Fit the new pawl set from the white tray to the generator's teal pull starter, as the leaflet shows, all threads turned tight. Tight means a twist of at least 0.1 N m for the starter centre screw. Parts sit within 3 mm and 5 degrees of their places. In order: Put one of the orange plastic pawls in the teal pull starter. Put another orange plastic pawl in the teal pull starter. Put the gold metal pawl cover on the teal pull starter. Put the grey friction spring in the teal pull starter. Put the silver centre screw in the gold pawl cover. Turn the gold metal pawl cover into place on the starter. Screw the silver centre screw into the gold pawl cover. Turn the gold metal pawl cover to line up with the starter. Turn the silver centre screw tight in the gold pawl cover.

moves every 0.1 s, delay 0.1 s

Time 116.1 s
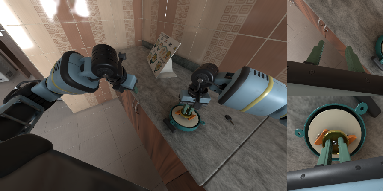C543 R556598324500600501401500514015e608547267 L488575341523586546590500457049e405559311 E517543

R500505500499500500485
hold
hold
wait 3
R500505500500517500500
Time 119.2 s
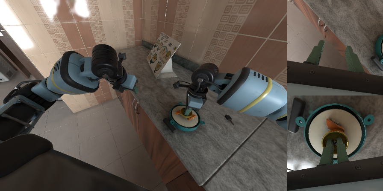C543 R556598324500600501534499594010e608549267 L488575341523586546590500457049e405559311 E517543

hold
hold
hold
R500503500
R500505500500502500500
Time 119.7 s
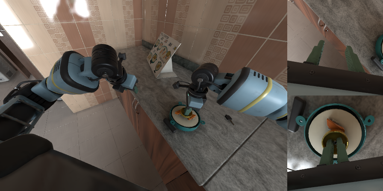C543 R556598324500600501529499596010e608549267 L488575341523586546590500457049e405559311 E517543

R500505500500515500500
R500505500500530500500
R500506500499537500500
R500506500499538500500
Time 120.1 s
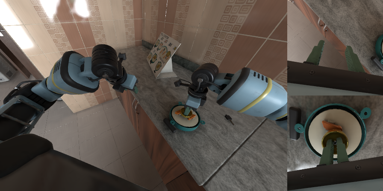C543 R556598324500600501560499580010e608550267 L488575341523586546590500457049e405559311 E517543

R500506500500538500500
R500506500500538500500
R500506500499539500500
R500506499499539500500
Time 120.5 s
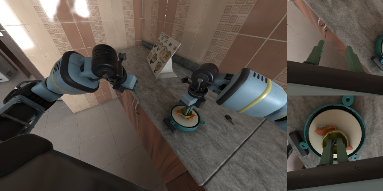C543 R556598324500600501593499537010e607551267 L488575341523586546590500457049e405559311 E517543

R501506499500538500500
R501506499499538500500
R500506499499539500500
R500506499499539500500
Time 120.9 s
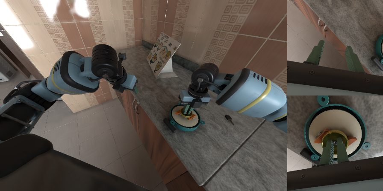C543 R556598325500600501598500482010e607552267 L488575341523586546590500457049e405559311 E517543

R500506499499538500500
R500506499499538500500
R500506499500538500500
R500506499500538500500
